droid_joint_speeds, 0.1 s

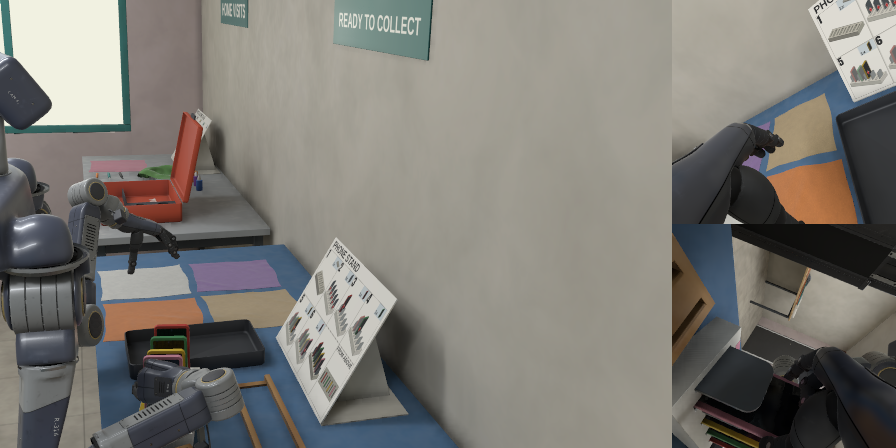R joints 101 10 -104 107 89 -105 -156, 297 -16 121, 34 88 -33, -93 36 1, 45, tips 15 7 124, 16 88 125, 6 45 63, -10 43 56, -22 42 50. L joints 38 30 18 116 24 -108 -31, 399 450 202, 17 3 -99, -97 -17 -17, 96, tips 15 12 123, 21 -106 124, 4 -106 125, -13 -107 122, -28 -104 102. Torso joints 583. Base. Camera -23 -1289 820, 45 85 -28, 89 -46 4

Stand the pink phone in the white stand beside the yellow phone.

[0.00, 0.00, 0.00, 0.00, 0.00, 0.00, 0.00, 0.69, 0.000, 0.000, 0.000, 0.000, 0.000, 0.000, 0.000, 0.000, 0.000, 0.000, 0.000, 0.000, 0.000, 0.000, 0.000, 0.00, 0.00, 0.00, 0.00, 0.00, 0.00, 0.00, 0.00, 0.000, 0.000, 0.000, 0.000, 0.000, 0.000, 0.000, 0.000, 0.000, 0.000, 0.000, 0.000, 0.000, 0.000, 0.000, 0.000, 0.000, 0.000, 0.00]
